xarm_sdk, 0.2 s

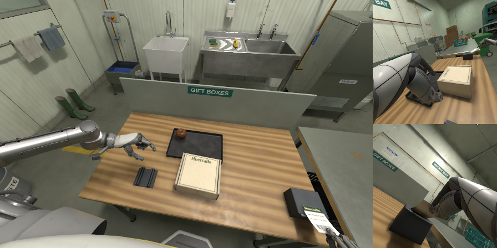R 319 -474 125, 88 -1 -47, 47 3 88, 0, tips 17 43 133, 18 54 135, 7 47 69, -11 45 62. L 424 277 208, -2 -56 -83, -62 65 -43, 35, tips 13 -15 134, 16 -86 136, 7 -47 81, -11 -44 72. Camera 129 19 779, 66 17 -73, 24 -97 0
right.set_servo_cartesian([318.8, -474.3, 124.6, 118.0, 1.9, 90.1])
right.set_gripper_position(0)
right.move_thumb(17.3, 42.6, 133.0)
right.move_index(18.1, 54.2, 135.1)
right.move_middle(7.2, 47.5, 69.2)
right.move_ring(-10.8, 44.5, 61.8)
left.set_servo_cartesian([423.6, 277.5, 207.8, -152.3, -21.2, -147.2])
left.set_gripper_position(288)
left.move_thumb(12.8, -15.4, 134.2)
left.move_index(16.1, -86.3, 135.9)
left.move_middle(6.9, -47.0, 80.5)
left.move_ring(-10.7, -43.8, 71.6)

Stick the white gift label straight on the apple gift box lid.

right.set_servo_cartesian([305.3, -475.1, 154.9, 114.5, 1.6, 90.0])
right.move_thumb(17.3, 51.8, 129.3)
right.move_index(20.6, 42.7, 130.2)
right.move_middle(7.1, 48.5, 68.1)
right.move_ring(-10.8, 45.2, 60.9)
left.set_servo_cartesian([423.9, 277.5, 207.6, -152.3, -21.2, -147.2])
left.set_gripper_position(286)
left.move_thumb(12.7, -15.7, 134.2)
left.move_index(16.1, -85.9, 135.4)
left.move_middle(6.9, -47.0, 80.6)
left.move_ring(-10.7, -43.8, 71.7)
